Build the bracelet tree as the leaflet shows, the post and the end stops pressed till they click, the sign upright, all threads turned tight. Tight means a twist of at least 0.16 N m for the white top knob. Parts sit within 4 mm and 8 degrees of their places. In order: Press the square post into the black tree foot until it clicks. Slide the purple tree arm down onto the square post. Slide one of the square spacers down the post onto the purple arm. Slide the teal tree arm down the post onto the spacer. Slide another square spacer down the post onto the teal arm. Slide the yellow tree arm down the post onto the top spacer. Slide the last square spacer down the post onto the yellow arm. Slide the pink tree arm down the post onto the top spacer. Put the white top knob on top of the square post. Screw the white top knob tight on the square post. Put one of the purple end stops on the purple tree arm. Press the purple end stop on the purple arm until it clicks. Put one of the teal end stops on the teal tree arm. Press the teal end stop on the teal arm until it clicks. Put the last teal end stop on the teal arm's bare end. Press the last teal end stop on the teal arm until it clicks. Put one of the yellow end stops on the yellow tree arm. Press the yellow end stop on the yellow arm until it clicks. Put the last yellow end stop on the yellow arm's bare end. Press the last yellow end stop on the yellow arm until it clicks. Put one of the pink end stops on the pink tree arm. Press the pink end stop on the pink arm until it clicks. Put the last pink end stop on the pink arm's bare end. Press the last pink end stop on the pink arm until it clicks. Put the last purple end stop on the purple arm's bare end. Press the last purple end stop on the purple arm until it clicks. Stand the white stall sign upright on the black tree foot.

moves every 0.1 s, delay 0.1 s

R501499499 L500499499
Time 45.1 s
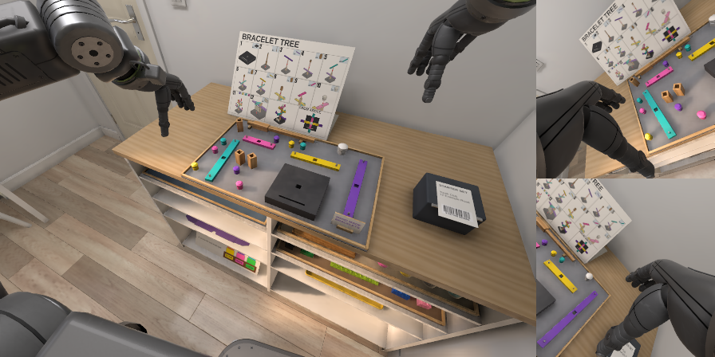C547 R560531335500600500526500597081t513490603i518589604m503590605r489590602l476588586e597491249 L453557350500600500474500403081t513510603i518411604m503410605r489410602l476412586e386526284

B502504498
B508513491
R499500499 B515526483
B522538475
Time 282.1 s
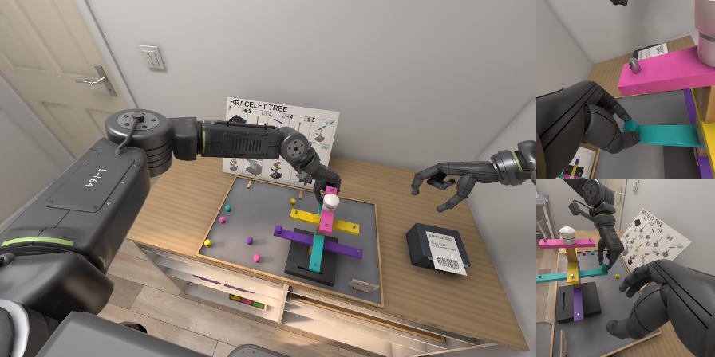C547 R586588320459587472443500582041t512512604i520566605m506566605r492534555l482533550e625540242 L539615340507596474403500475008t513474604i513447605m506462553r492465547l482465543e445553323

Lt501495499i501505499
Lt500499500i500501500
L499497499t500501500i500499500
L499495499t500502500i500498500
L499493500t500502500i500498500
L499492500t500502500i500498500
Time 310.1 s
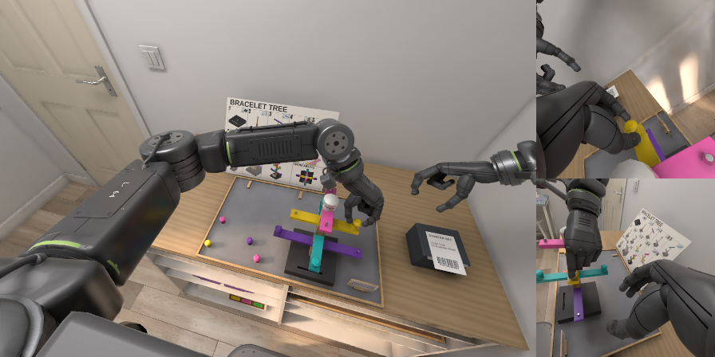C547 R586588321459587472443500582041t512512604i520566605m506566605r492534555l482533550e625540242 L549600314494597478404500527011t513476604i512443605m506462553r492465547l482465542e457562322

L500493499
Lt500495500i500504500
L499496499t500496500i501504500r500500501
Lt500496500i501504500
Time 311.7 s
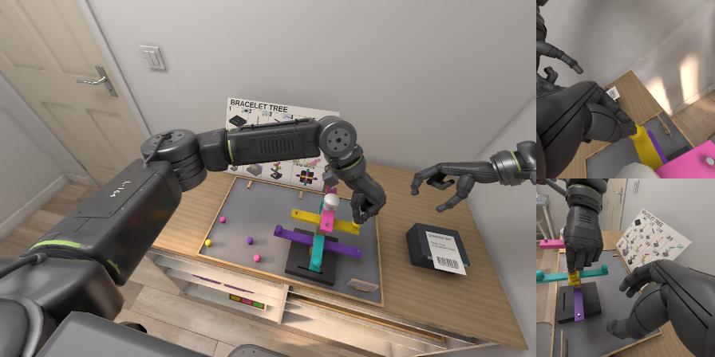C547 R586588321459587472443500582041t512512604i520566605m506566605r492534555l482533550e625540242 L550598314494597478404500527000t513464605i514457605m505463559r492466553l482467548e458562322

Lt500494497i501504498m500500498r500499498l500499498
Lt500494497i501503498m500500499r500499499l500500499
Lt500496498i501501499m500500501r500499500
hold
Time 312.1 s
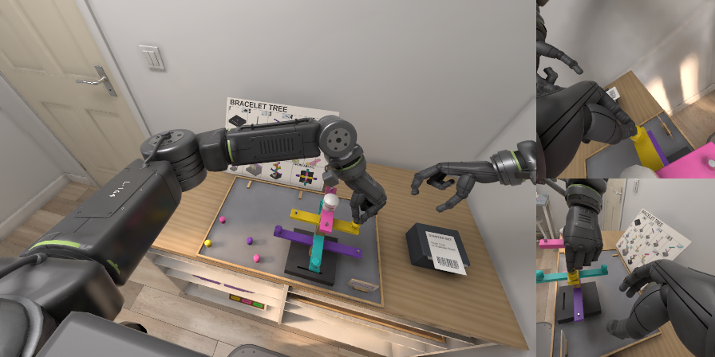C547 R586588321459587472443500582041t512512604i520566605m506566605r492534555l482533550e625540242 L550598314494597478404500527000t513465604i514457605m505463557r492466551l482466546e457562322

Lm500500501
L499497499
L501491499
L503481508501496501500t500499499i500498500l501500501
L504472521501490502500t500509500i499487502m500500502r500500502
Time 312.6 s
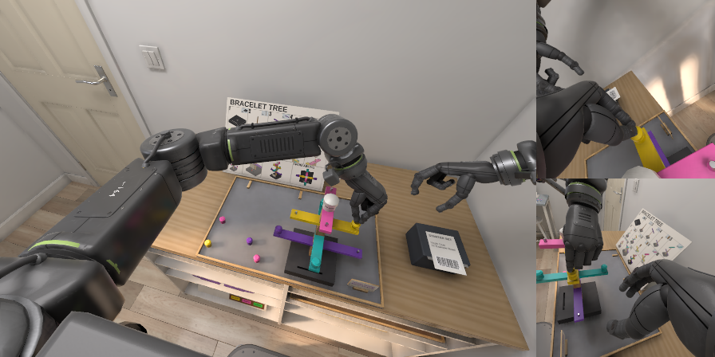C547 R586588321459587472443500582041t512512604i520566605m506566605r492534555l482533550e625540242 L551596314494597478403500526000t513466604i515457605m505463558r492465551l482467546e458561322

L500469539502482503500t499517500i498481501m500500504r500502503l500500501
L495470553502475503500t500517500i498479501m500500504l500500501
L481479560503472503500t500511500i499487499r500501502l500500501e484477504
L464489560504471502500t500504500i499496499l500500501
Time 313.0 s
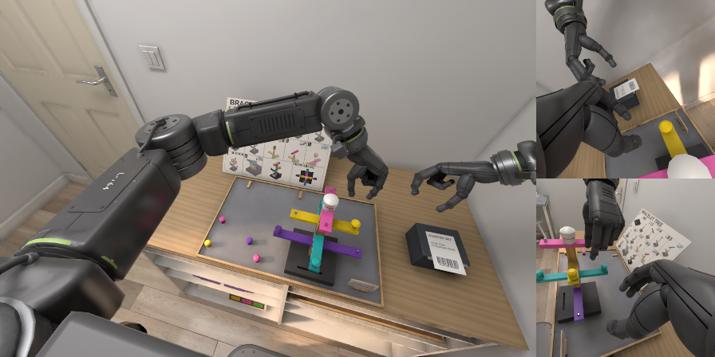C547 R585588321459587472443500582041t512512604i520566605m506566605r492534555l482533550e625540242 L550588327495597478400496506018t512482604i513439607m505463562r492467554l482467547e458555323

L446504546504474501500i500501499l500500501
L433517527503477500500i500502499r500499501l500500501
L427528509501478500500t500499500l500500501
L426534498500478499500l500500501
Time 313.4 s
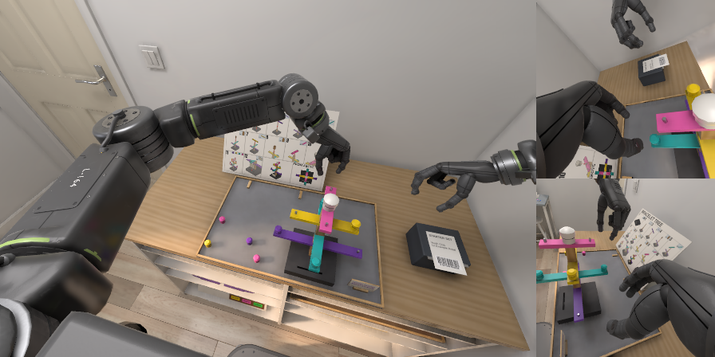C547 R585588320459587472443500582041t512512604i520566605m506566605r492534555l482533550e625539241 L531590342501598481404496474020t512484604i513438606m505463562r492466555l482467549e437553322

L428538493499476498500
L429541490499473497500t500499500i499501500e427514468
L430542489499470496500i500501500l501500501e431513462
L431543488499469496500e437511458
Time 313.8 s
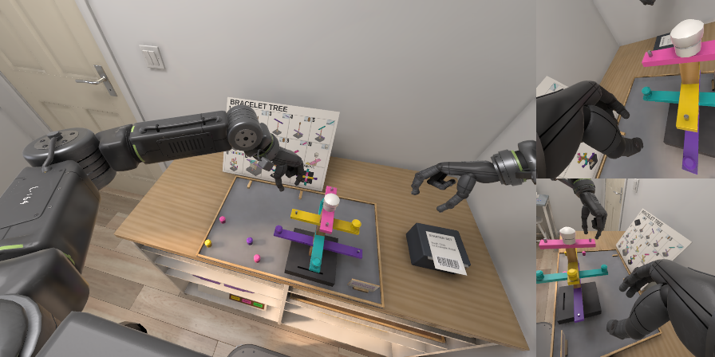C547 R586588320459587472443500582041t512512604i520566605m506566605r492534555l482533550e625540242 L511602340508598482414498450019t512483604i513439606m505463562r492466555l482467549e418558316

L433544487498469496500e444510456
L433544487498470497500
L434545487498473497500
L434544487499476498500
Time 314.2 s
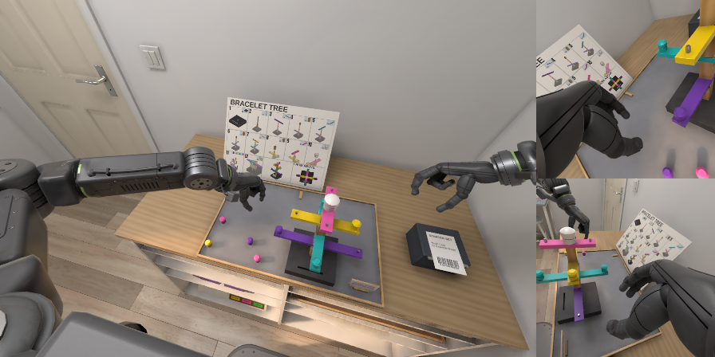C547 R586588321459587472443500582041t512512604i520566605m506566605r492534555l482533550e625540242 L489617337519597485437500423019t512482604i513439606m505463562r492466555l482467550e398561302

L434545487499480499500
L434544487499483499500
L436543488499485500500
L439541488500487500500
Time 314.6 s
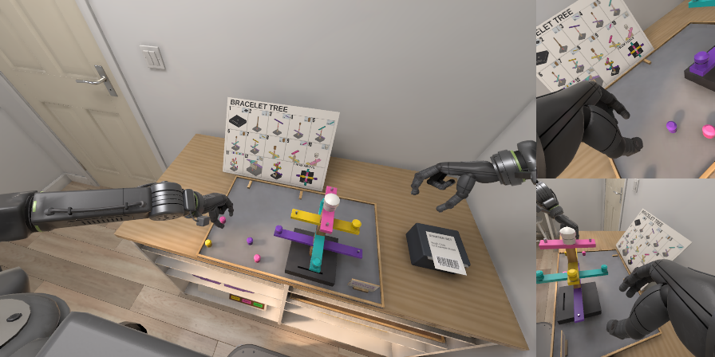C547 R586588321459587472443500582041t512512604i520566605m506566605r492534555l482533550e625540242 L467631333524597489456501410019t512482604i513439606m505463562r492466555l482467550e385561286

L450535490500490500500
L462526492500493500500
L477516495
L489507497500497501500
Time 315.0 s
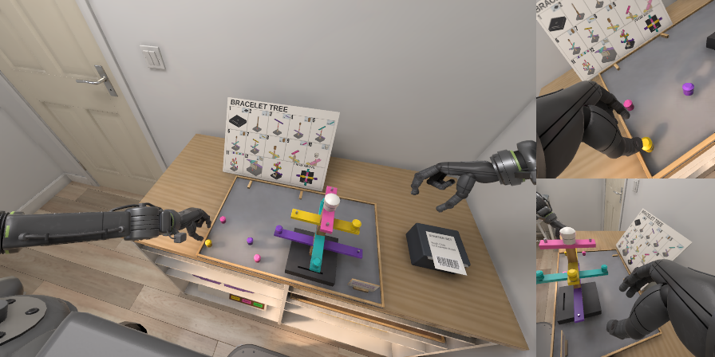C547 R586588321459587472443500582041t512512604i520566605m506566605r492534555l482533550e625540242 L451643331525596492467501406019t512482604i513439606m505463562r492466555l482467550e381558278

hold
hold
L500499499500500500500
hold
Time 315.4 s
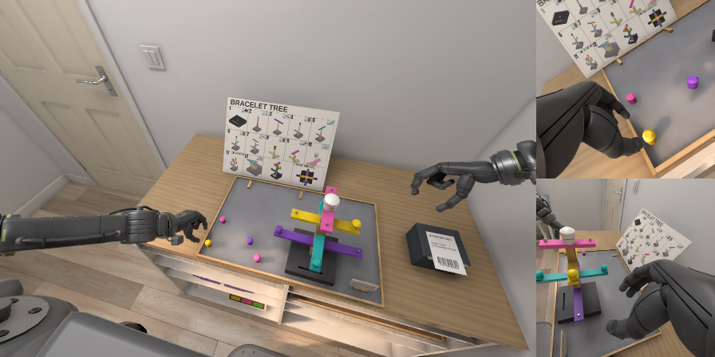C547 R586588321459587472443500582041t512512604i520566605m506566605r492534555l482533550e625540242 L449644330525597492469500405019t512482604i513439606m505463562r492466555l482467550e380558277

hold
L500503498
L502508498
L504516497
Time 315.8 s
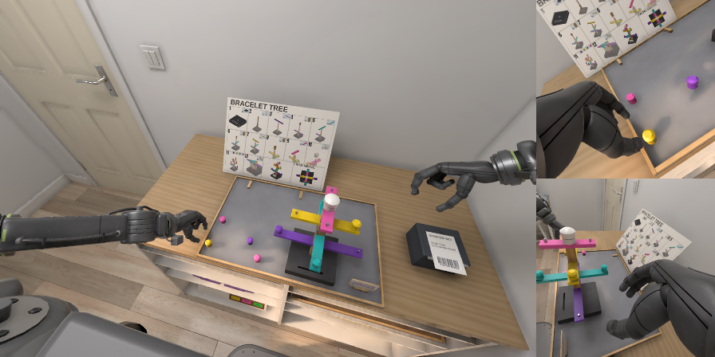C547 R586588321459587472443500582041t512512604i520566605m506566605r492534555l482533550e625540242 L449644330525597492468500405019t512482604i513439606m505463562r492466555l482467550e380558277

L506522496
L506525496
L506524496
L504518497
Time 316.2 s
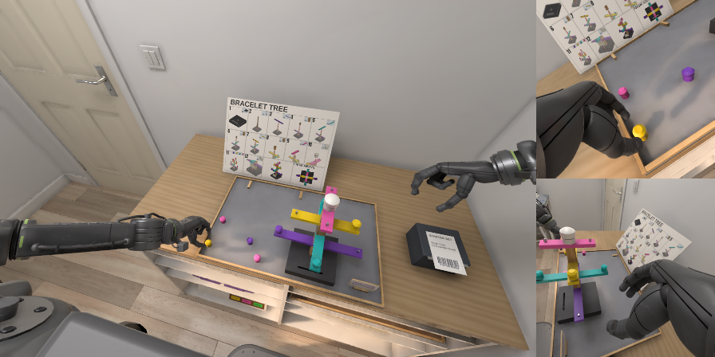C547 R586588321459587472443500582041t512512604i520566605m506566605r492534555l482533550e625540242 L451651329525597492468500405019t512482604i513439606m505463562r492466555l482467550e382563279

L503511498
L501506498
hold
hold
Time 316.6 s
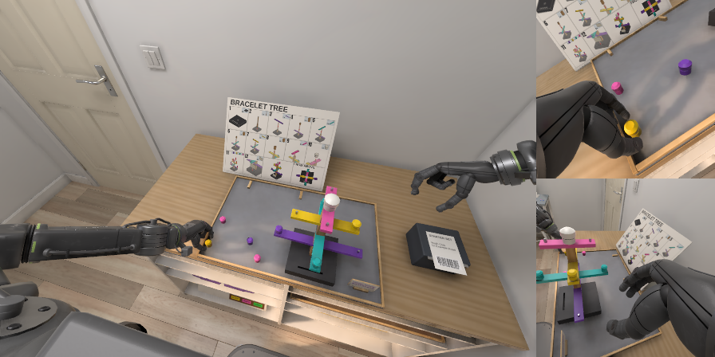C547 R586588321459587472443500582041t512512604i520566605m506566605r492534555l482533550e625540242 L452655329525597492468500405019t512482604i513439606m505463562r492466555l482467550e383566280

Lt500498500i500504500
Lt500496500i500506500
Lt500496500i500506500
Lt500496500i500506500
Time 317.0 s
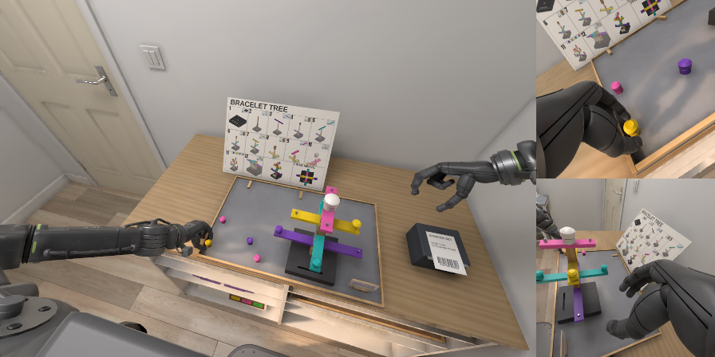C547 R586588321459587472443500582041t512512604i520566605m506566605r492534555l482533550e625540242 L452656329525597492468500405014t513480604i513443606m505463562r492466555l482467550e383567280

Lt500496500i500506500
Lt500496500i500506500
Lt500499500i500503499
Lt500495499i501507498m500500499r500500499l500500499
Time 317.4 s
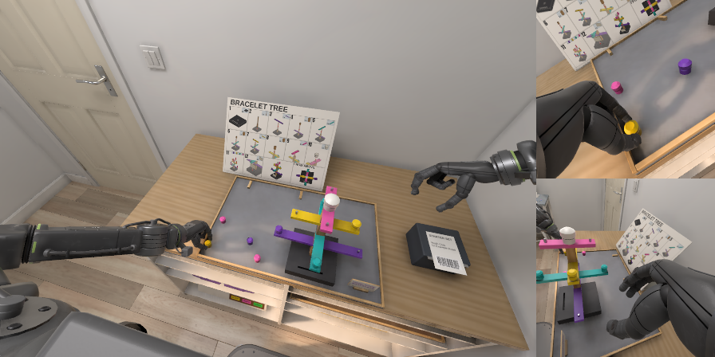C547 R586588321459587472443500582041t512512604i520566605m506566605r492534555l482533550e625540242 L452655329525597492468500405009t513477605i513448606m505463562r492466555l482467550e383566280

Lt501490497i502511496m500500497r500500497l500500498
Lt501489497
Lt501488497i502512497m500500497l500500498
Lm500500497r500500498l501500498
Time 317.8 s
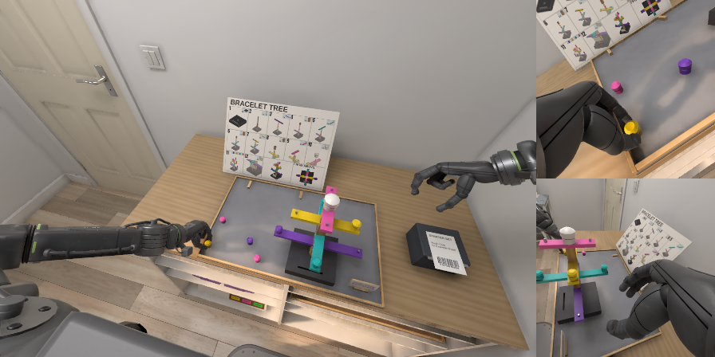C547 R586588321459587472443500582041t512512604i520566605m506566605r492534555l482533550e625540242 L452656329525597492468500405008t513477604i513449605m505463560r492466553l482467548e383566280

Li502511496r500500498
Lm500500497r500500498l500500498
hold
Lm500500498r500500498l500500498
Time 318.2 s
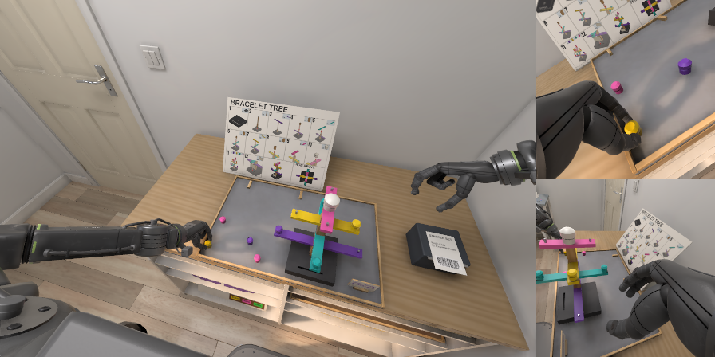C547 R586588321459587472443500582041t512512604i520566605m506566605r492534555l482533550e625540242 L452656329525597492468500405008t513477604i514449606m506463556r492466551l482467546e383566280

Lm500500498r500500498
hold
hold
L501500499m500499498r500499499l500499499
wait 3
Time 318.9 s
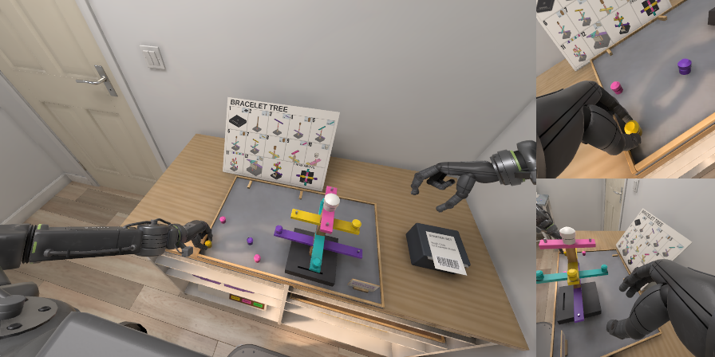C547 R586588321459587472443500582041t512512604i520566605m506566605r492534555l482533550e625540242 L452656329525597492468500405009t513477604i514449605m506462553r492466548l482466544e383567280

L499494499r499499499l500499499
L500487499500502501500
L505474500501505502500
L514463501501510504500
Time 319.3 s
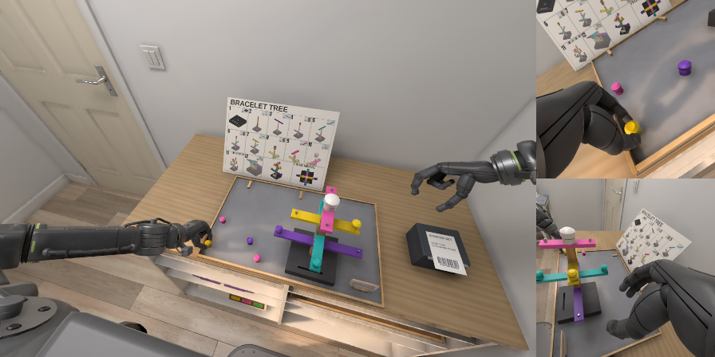C547 R586588321459587472443500582041t512512604i520566605m506566605r492534555l482533550e625540242 L452653329524597492468500405009t513477604i514449605m506462552r491465547l482465543e383564280

L528458503502517507500
L539457503502524509500e511492522
L548459503502530511500
L550459502501533511500
